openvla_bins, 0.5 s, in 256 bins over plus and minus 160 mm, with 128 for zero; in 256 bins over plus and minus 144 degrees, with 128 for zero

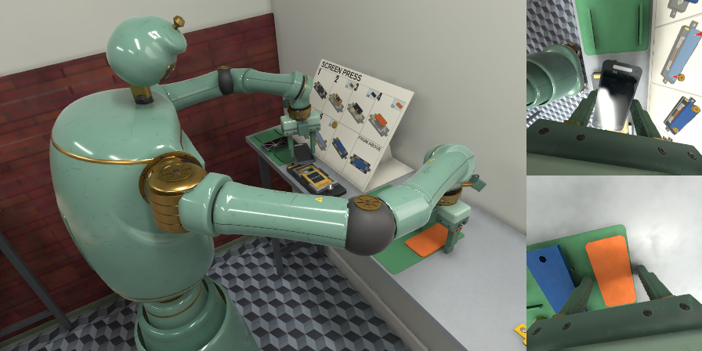R 400 144 818, 13 81 58, 45 47 -76, 76. L 123 -77 1089, 12 81 57, 98 -18 5, 57. Base. Camera 646, -13 -81 -57

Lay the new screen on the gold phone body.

128 128 128 128 128 128 176 150 171 106 126 117 121 109 128 128 128
